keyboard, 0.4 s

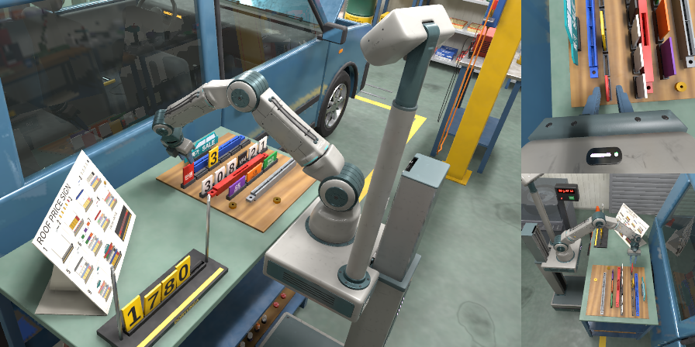R -187 930 1421, 27 87 42, 84 0 -54, 28. Base. Camera 1905, 5 56 82, 100 -9 0

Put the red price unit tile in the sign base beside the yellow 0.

> f9 w5
